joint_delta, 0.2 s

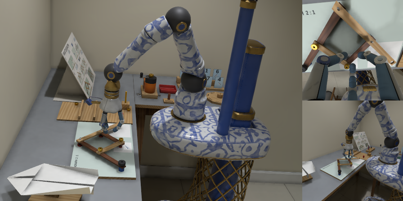R joints -55 29 -45 125 33 38 110, 411 105 86, 1 -1 -100, -55 -84 0, 30, tips 0 -23 147, 20 12 147, -20 12 146. Torso joints 531. Base. Camera 420 1538 862, -11 -91 -40, -99 7 10

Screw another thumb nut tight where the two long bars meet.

R596450548547432463237500i500500500m500500500 B500500500
